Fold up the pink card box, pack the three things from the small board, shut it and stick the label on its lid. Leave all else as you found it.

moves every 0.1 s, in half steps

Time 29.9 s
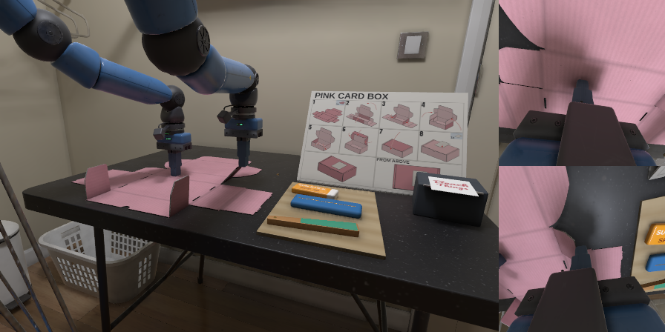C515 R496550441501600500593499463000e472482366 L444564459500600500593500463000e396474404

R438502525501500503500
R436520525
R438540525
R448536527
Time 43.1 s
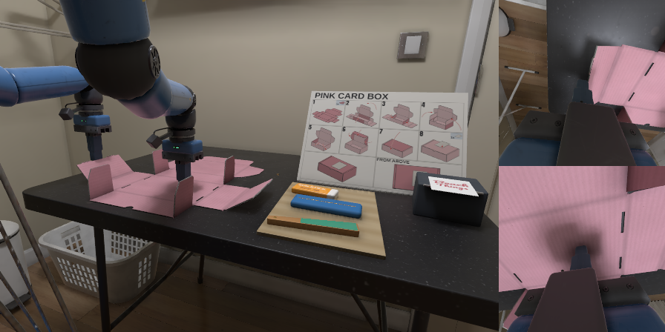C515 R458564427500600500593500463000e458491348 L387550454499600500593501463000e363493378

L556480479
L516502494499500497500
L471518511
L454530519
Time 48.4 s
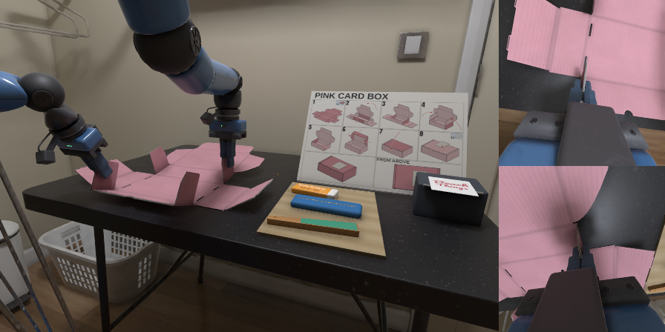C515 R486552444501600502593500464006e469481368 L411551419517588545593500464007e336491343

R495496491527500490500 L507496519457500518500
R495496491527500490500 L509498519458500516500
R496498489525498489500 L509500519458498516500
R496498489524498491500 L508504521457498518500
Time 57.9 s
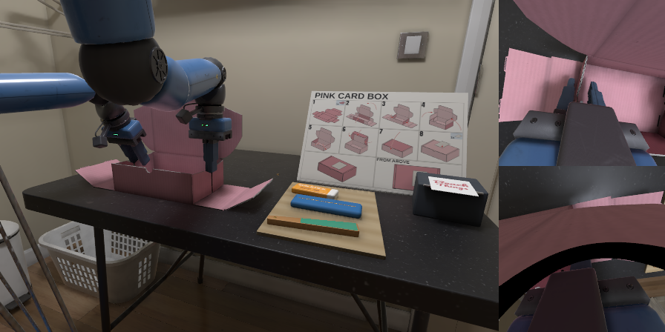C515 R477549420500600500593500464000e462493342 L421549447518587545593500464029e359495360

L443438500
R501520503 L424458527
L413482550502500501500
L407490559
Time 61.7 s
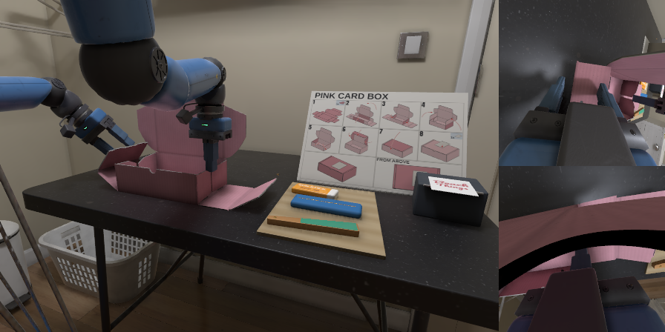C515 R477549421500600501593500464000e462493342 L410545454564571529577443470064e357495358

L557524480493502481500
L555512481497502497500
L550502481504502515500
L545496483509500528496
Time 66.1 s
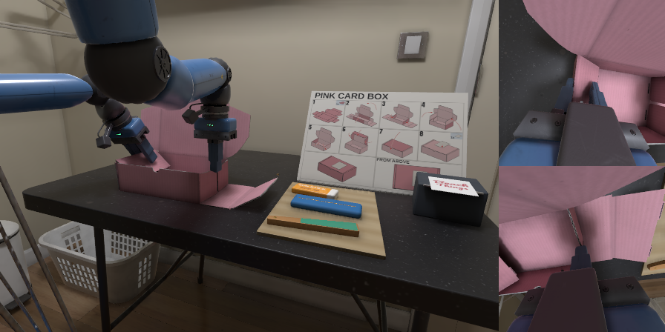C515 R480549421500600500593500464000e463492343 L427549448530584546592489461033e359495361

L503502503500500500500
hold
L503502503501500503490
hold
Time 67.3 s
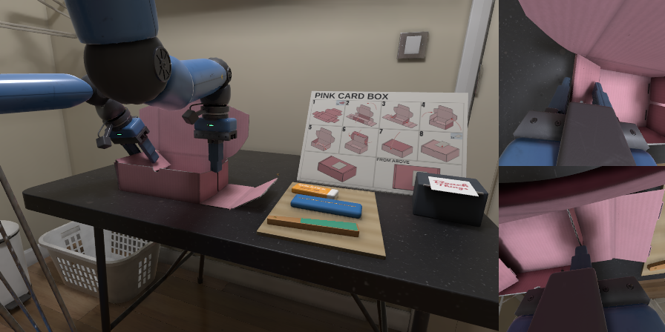C515 R480549421500600501593500464000e463492343 L427549448529584546592489462045e359495360

L493496501489494499500
L495494502490494498500
L501494503494498495500
R501520498 L503496503
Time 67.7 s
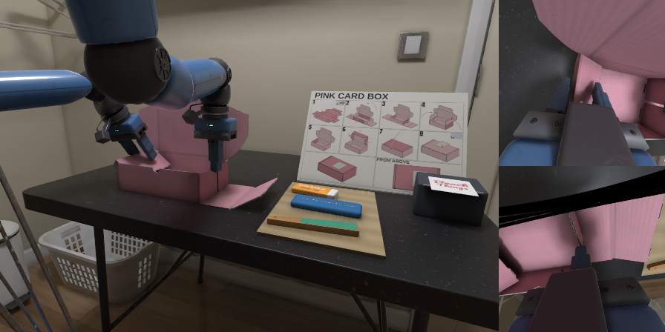C515 R480549421500600500593500464000e463492343 L426547447530586541592484465045e359495361

R501516498 L503500503499500497500
R501510498
R501506498
R498506499
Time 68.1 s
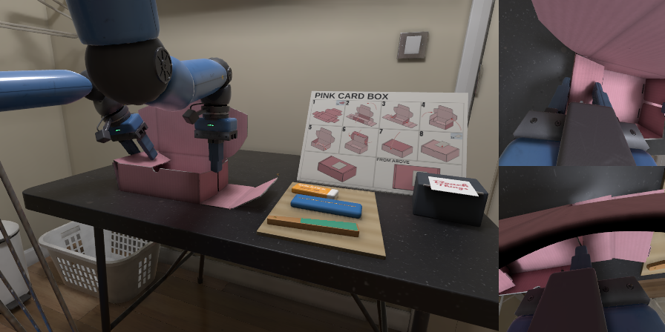C515 R480549421500600500593500464000e463492343 L427547448531586541592483465045e359496361

R498506499
hold
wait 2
R498502499
R498500499
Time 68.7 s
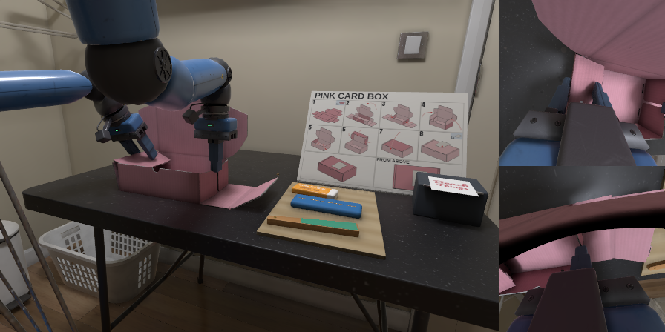C515 R480549421500600500593500464000e463492343 L427547448531586541592483465045e359495361

hold
hold
R501502498
hold
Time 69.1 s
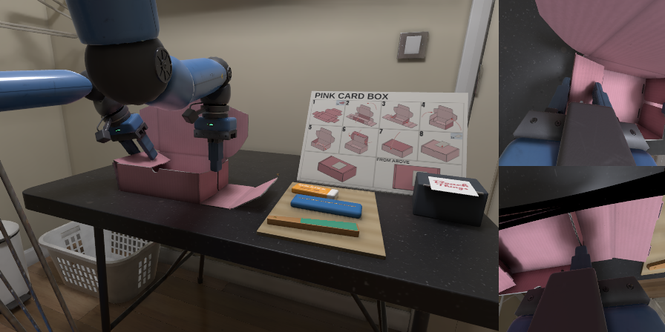C515 R480549421500600500593500465000e463492343 L427547448531586541592483465045e359495361

hold
L506498501501500503500
L513498500502500505500
L516502499504500511500
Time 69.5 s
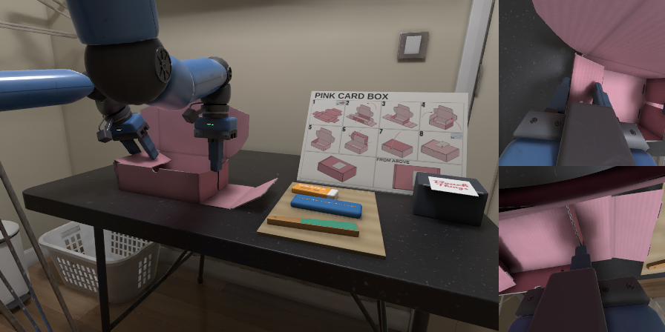C515 R480549421500600500593500464000e463492343 L428547448530586542593485465046e360495362

L512506497508500517500
L508514497507500519500
L503518497506500516500
L503512499502500510500
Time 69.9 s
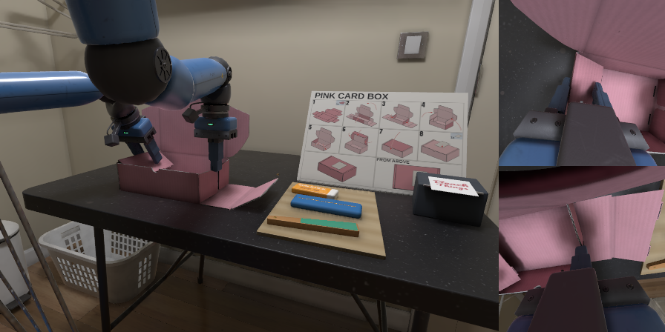C515 R480549421500600500593500464000e463492343 L430549447520587546594497465046e362495364

hold
L500504500500500500500
hold
R500504500
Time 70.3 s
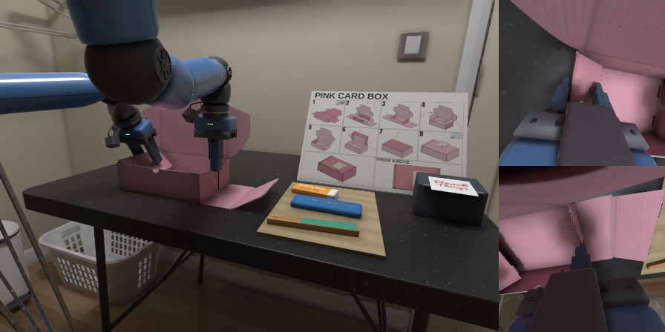C515 R480548421500600500593500464000e463492343 L430550447517587547594500465046e362495364

R500506500 L502506501
R500508500 L501510503500502500500
R500510500 L501518503500502500495
L501524503
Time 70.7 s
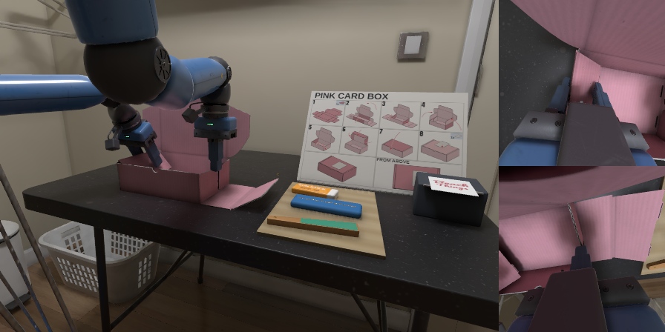C515 R480548421500600500593500464000e463492343 L429552447517587547593501464045e363495364

L498522504498500499490
L496522505
L497524503500500500490
L494516504500500500490
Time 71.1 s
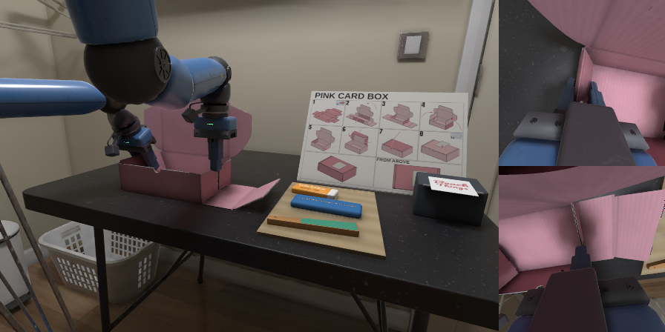C515 R480548421500600500593500465000e463492343 L429555448518586547593500464028e363495364

L495514502500500500490
L497514501499500502500
L500512500499500502506
hold
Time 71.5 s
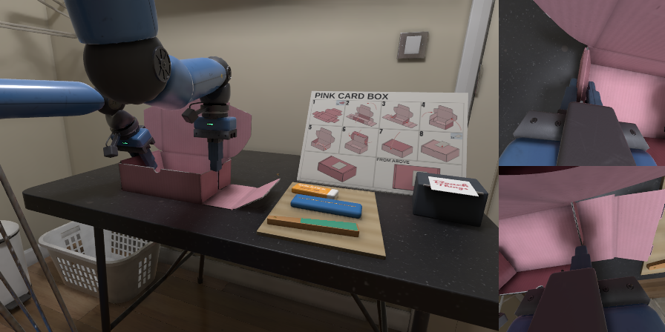C515 R480548421500600500593500465000e463492343 L428556448519586547593499464021e362495364

hold
hold
hold
hold
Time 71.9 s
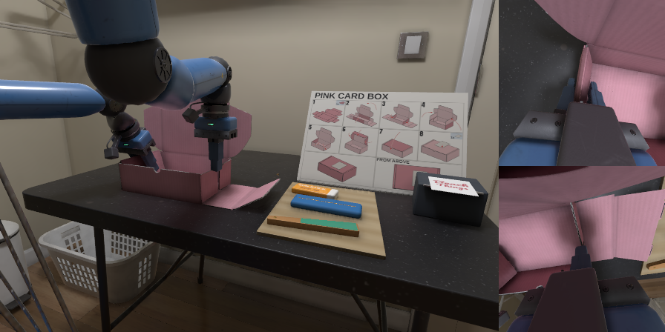C515 R480548421500600500593500464000e463492343 L428557448518587547593500464028e362495364

hold
hold
L491508505498500499484
L486514507
L487522505501500503500
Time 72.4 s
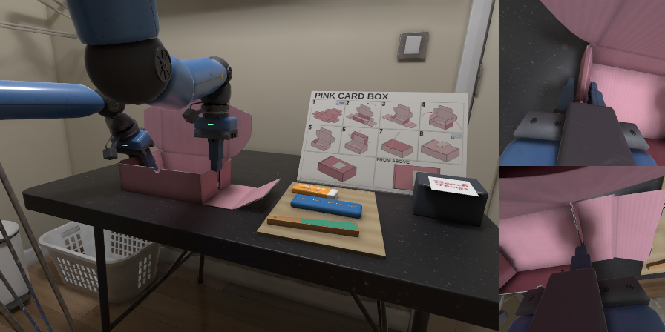C515 R480548421500600500593500464000e463492343 L427558449519587546593499463029e362495364

L491528505503500508500
L492528503502498510500
L494532504502500510500
R500510500497500501500 L492536503503500512500
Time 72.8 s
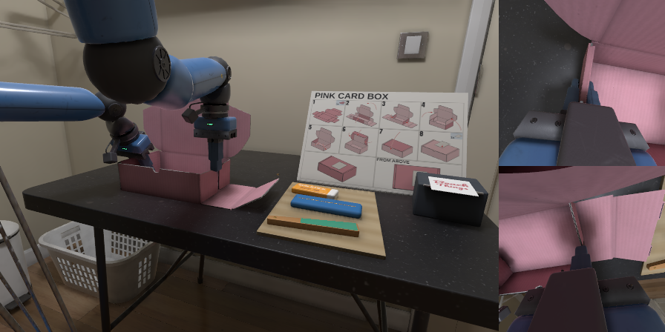C515 R480548421500600501594500465000e463492343 L426560449516586548593503464015e363495365

L492538503503500512500
L492540503503500512500
L492538503505500513500
L492536503505500513500
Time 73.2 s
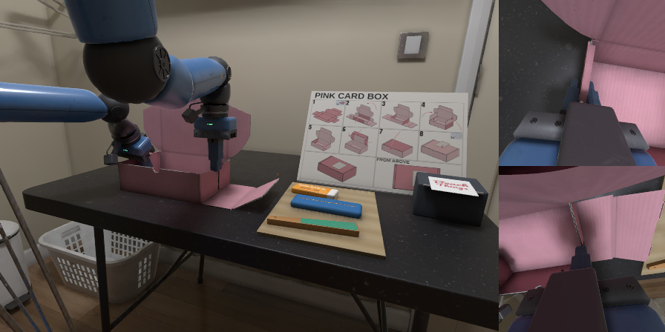C515 R480548421500600501594500465000e463492343 L426561449512586549593508463016e364495365

L492536503503498512492
L495530502500498504500
L497522501497496497500
L500514500497498492500
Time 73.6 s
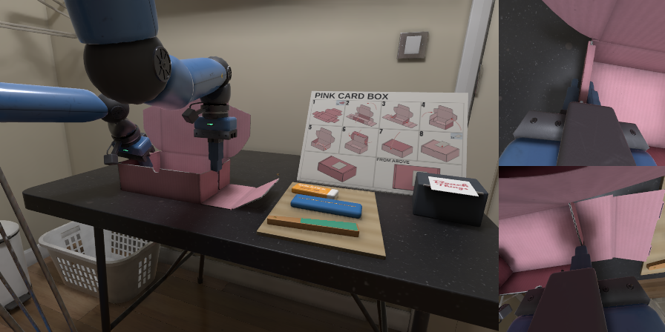C515 R480548421500600500593500464000e463492343 L426561449512587549593507464016e363495365

L502506501496500489500
L500504500500500496496
hold
L499504502502500501496
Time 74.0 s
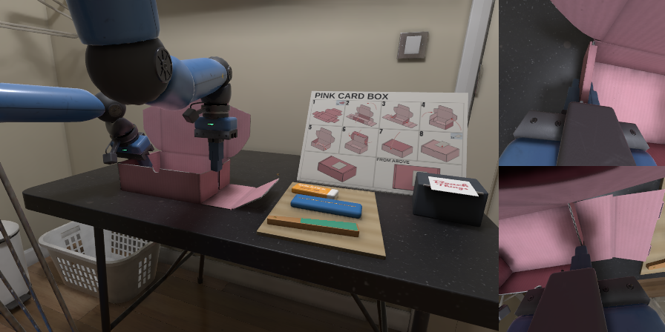C515 R480549421500600500593500464000e463492343 L426561449518587546593500464013e363495364

hold
hold
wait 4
R500482500
R507458499503500499528
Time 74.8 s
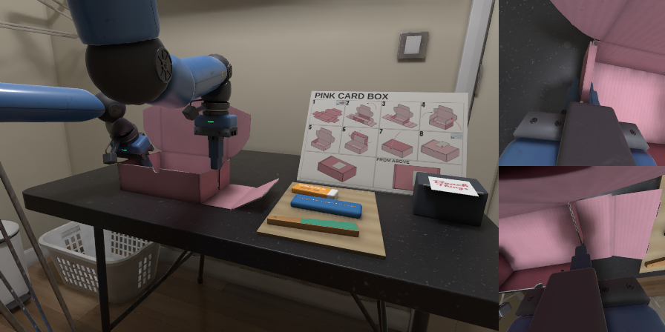C515 R480546421500600500593500465000e463492343 L426561449518587546593500464014e362495364

R542456495516500494500
R577470487529500489500
R594480482534500487500
R600486480535502485500 L500504500
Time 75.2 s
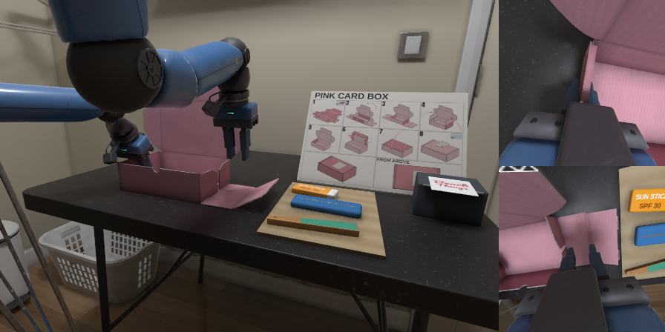C515 R497539417508597521593500464028e463494334 L426561449517587546593500464013e362495364

R601490482535502485500
R599494481535500485500
R592512481530500487500
R582534478522502490500
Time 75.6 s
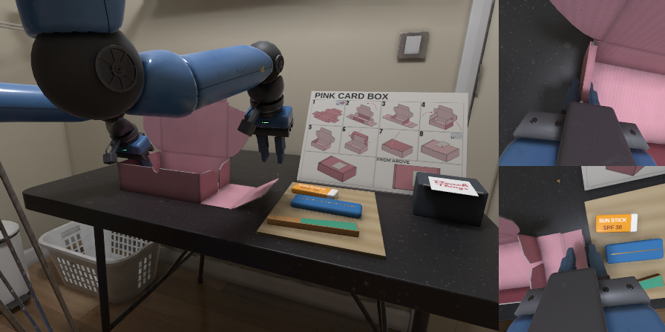C515 R518540413516589543593501464028e461495324 L426561449517587546593500464013e362495364

R561548482511502494500
R539548487
R520530494
hold
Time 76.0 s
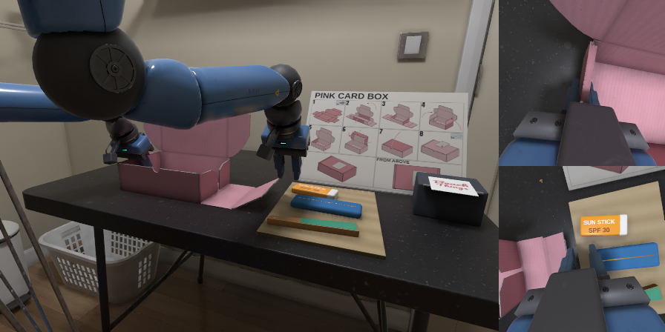C515 R525548410518587546593500464028e462495324 L426561449517587546593500464013e362495364

hold
hold
hold
R497530501
R496554505503498499500
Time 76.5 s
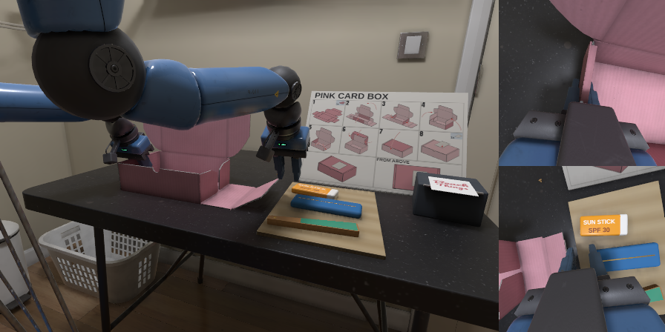C515 R525551410518587546593500463028e462495324 L426561449517587546593500464013e362495364

R491548505
R489530506500500500508
R484506506
R479482508501500503522
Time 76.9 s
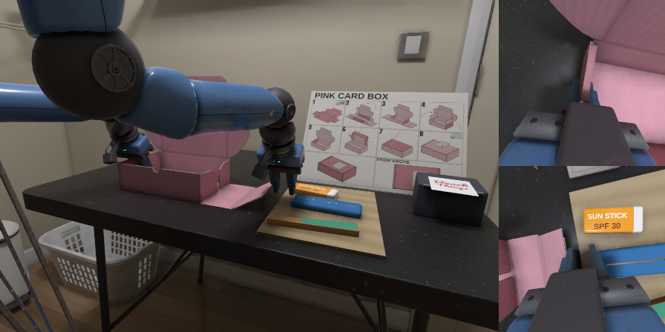C515 R523557412518586547593500464033e461495324 L426561449517587546593500464013e362495364

R473460507504500511500
R465452510505498522513
R462452516509498528500
R457458518514500533504
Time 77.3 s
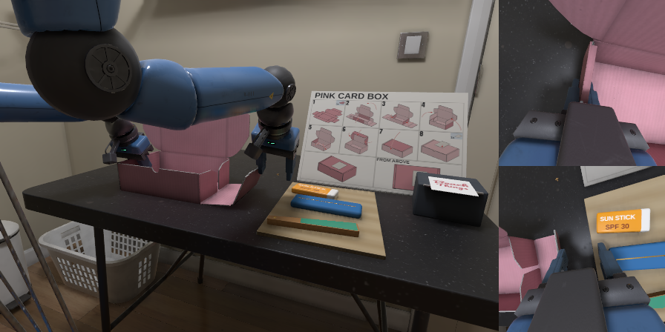C515 R516547414506586551592515464059e461495323 L426561449517587546593500464013e362495364

R449466521513500534500
R441476524513500534500
R436492525513500534500
R436508525513498534500
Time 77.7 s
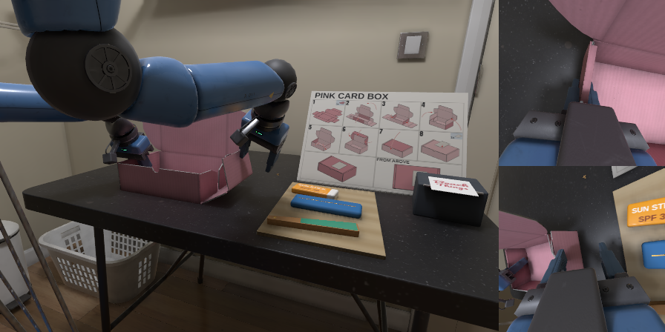C515 R505542418488580559586538466063e461495323 L426561449517587546593500464013e362495364

R441522524515498535500
R443530523514500533500
R444524521507500519500
R446512522
